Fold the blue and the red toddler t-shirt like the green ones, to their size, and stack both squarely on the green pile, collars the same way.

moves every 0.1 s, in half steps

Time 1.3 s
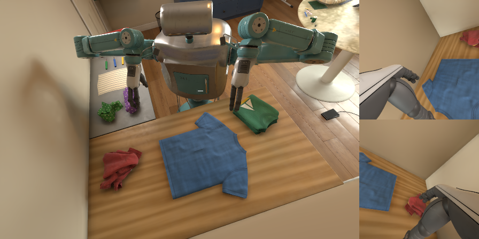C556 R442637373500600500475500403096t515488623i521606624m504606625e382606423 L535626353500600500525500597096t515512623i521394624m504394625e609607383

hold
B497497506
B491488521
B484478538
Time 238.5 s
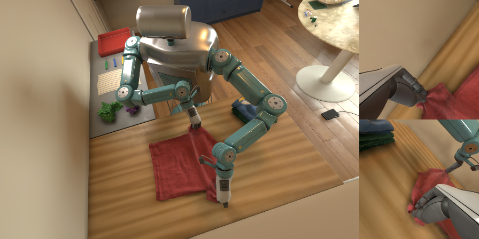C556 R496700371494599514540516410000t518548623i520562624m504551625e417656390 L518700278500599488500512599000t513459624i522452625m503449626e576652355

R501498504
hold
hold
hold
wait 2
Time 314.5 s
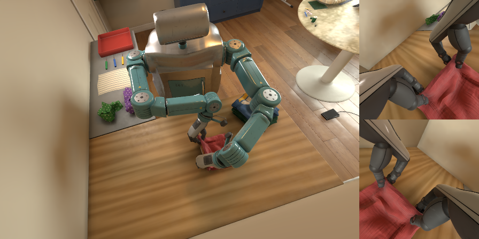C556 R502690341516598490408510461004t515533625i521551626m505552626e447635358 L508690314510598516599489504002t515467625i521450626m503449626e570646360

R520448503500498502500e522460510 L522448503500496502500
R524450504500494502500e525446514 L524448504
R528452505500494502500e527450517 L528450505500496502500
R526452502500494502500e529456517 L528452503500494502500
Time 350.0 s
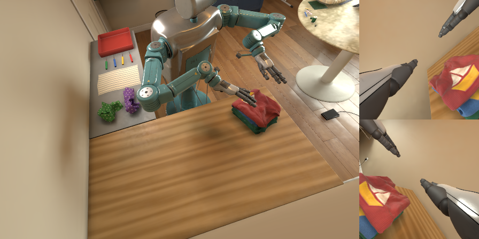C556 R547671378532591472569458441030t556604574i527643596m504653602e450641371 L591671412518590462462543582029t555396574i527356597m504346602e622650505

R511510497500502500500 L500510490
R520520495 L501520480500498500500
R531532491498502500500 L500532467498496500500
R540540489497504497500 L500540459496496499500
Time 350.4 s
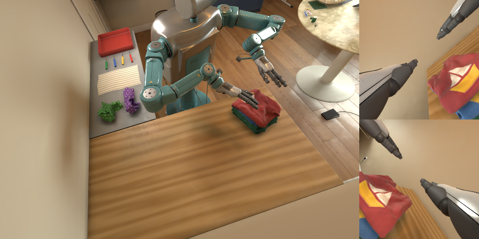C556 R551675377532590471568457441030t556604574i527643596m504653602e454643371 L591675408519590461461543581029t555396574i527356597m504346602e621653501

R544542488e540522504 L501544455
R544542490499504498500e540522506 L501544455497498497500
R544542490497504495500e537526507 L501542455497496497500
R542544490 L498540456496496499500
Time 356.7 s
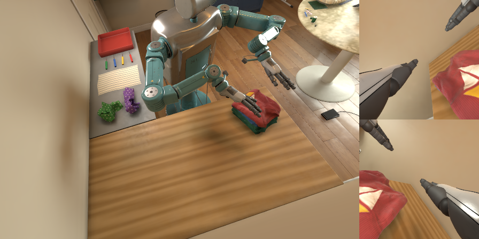C556 R551672370525594475565465432030t556604575i527643596m504653602e455641371 L599673406518593469452536580029t556396574i527356597m504346602e620651499

R453440489508504508500 L523438541509496506500e512456526
R453438489506504508500 L523438541509496504500
R454438487508504510500 L523438541511496505500
R458442488508504508500e470464505 L521442540511496507500
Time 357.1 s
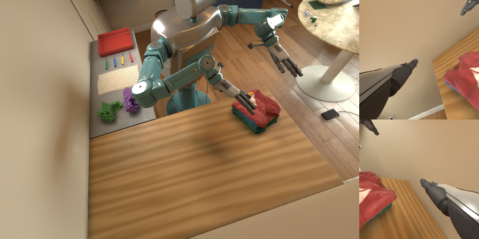C556 R540659367518596480565473429030t556604575i527643596m504653602e448634371 L603660415515596476449528581029t556396574i527356597m504346602e623642505

R466454489507504506500e474468506 L517454531507496506500
R475468494503502505500 L513468522505498503500
R488484497 L507484512
hold
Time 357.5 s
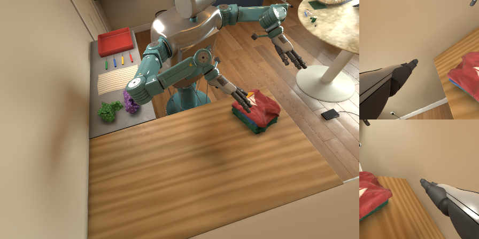C556 R536654367516597481564476428030t556604575i527643596m504653602e444629372 L606654420513597480447524581029t556396574i527356597m504346602e623638508

R500500498
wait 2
R500500500
R492496498504502501500 L499496504502498500500
R475488494505506503500 L500488510505498503500
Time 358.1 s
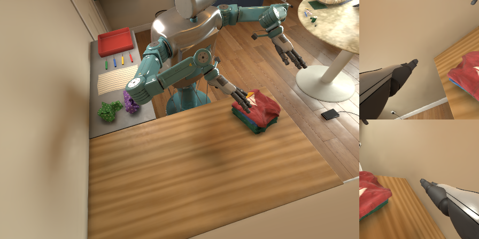C556 R535653366515597482564477427030t556604575i527643596m504653602e443629372 L606654420513597480447524581029t556396574i527356597m504346602e623638508

R455480491509510506500 L501478521507498506500
R439474489510514509500 L501472529510496509500
R430468485512516509500 L502468535514494510500
R428468484514516510500 L502468535514496510500
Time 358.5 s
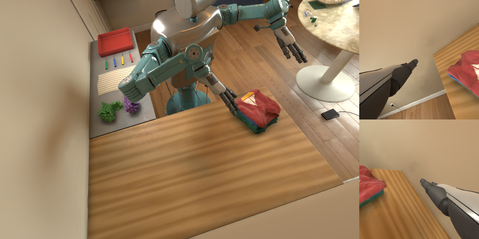C556 R521647364508599489557487419030t556604575i527643596m504653602e436627374 L606647427507599489443513581029t556396574i527356597m504346602e623634509

R428466484514516510500 L502468535514496510500
R428468484514516512500 L502468535514496510500
R436470484512516509500 L503470532513496507500
R451478488508512508500 L503478523509496506500
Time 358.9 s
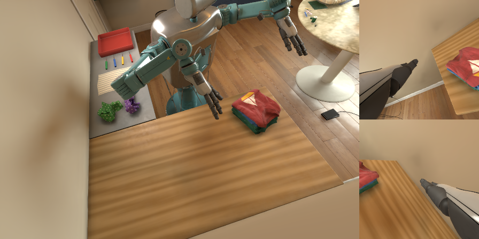C556 R507641361501600498548498412030t556604575i527643596m504653602e429625376 L606641434501600498440502580029t556396574i527356597m504346602e623629510

R470486495505506505500 L501488515505498503500
hold
L500498500
hold
hold
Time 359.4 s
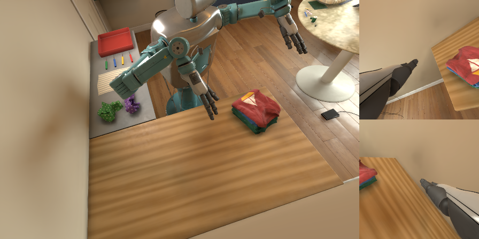C556 R504640361499600500546500411030t556604575i527643596m504653602e427624377 L606640435500600500440500580029t556396574i527356597m504346602e623628510

Rt503499500i499498502
Rt518481511i498491511m500494506
Rt521453530i496481518m500483515
Rt499425543i496472521m500467519
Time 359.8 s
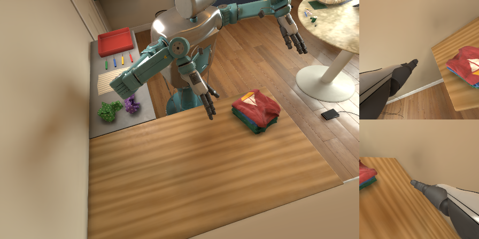C556 R504640361499600500546500411046t576575594i524629611m504641613e427624377 L606640435500600500440500580029t556396574i527356597m504346602e623628510

Rt457410539i496473517m500465516
Rt445429521i498483508m500475508
Rt459458504i499493503m500485503
Rt481481497
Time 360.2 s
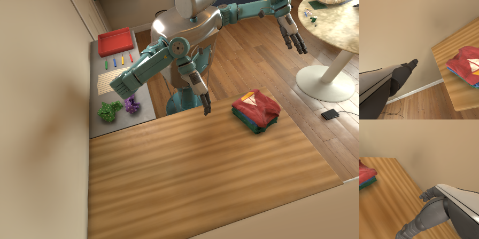C556 R504640361499600500546500411096t524493625i521607624m504608625e427624377 L606640435500600500440500580029t556396574i527356597m504346602e623628510

Rt492492498
Rt493497499
Lt504503501i499502502m500501500
Lt520522513i498511511m500508507
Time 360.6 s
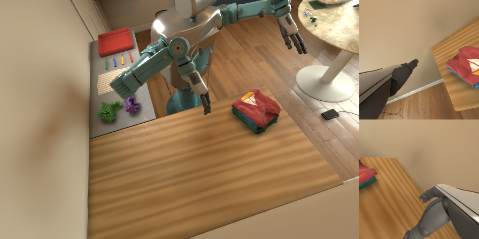C556 R504640361499600500546500411096t516488623i521606624m504607625e427624377 L606640435500600500440500580030t558398575i527358598m504348603e623628510

Lt520551532i496519518m500522517
Lt496577544i496527520m500533518
Lt451590537i496526516m500535514
Lt446566520i498519510m500525507
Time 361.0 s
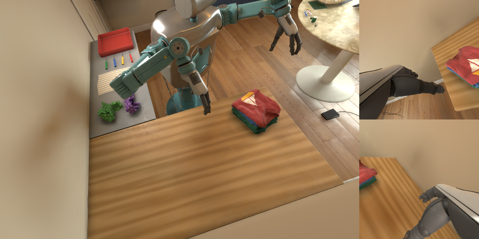C556 R504640361499600500546500411096t515488623i521606624m504607625e427624377 L606640435500600500440500580083t547486625i522391623m504386623e623628510

Lt458537503
Lt481517497
Lt491508497
hold
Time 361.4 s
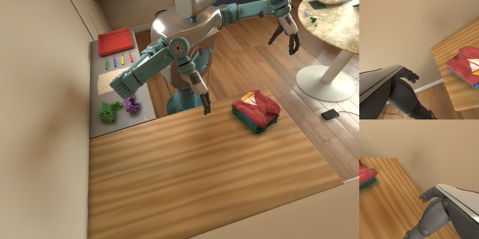C556 R504640361499600500546500411096t515488623i521606624m504607625e427624377 L606640435500600500440500580096t517511623i521394624m504393625e623628510

hold
Lt499501500
hold
hold
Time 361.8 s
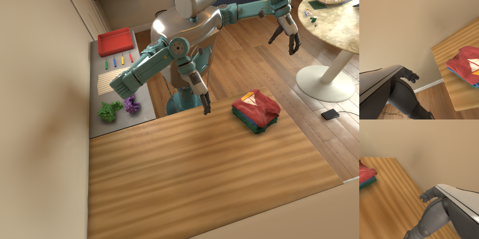C556 R504640361499600500546500411096t515488623i521606624m504607625e427624377 L606640435500600500440500580096t515513623i521394624m504393625e623628510

hold
hold
hold
hold
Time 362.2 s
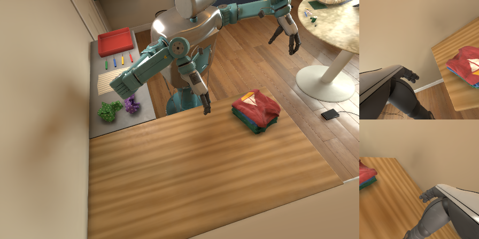C556 R504640361499600500546500411096t515488623i521606624m504607625e427624377 L606640435500600500440500580096t515512623i521394624m504393625e623628510

hold
hold
hold
hold
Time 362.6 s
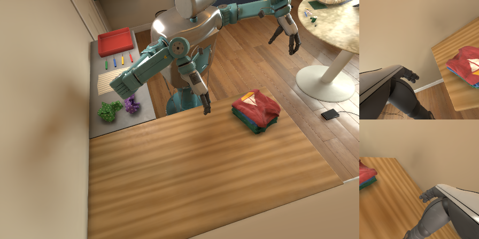C556 R504640361499600500546500411096t515488623i521606624m504607625e427624377 L606640435500600500440500580096t515512623i521394624m504393625e623628510

done
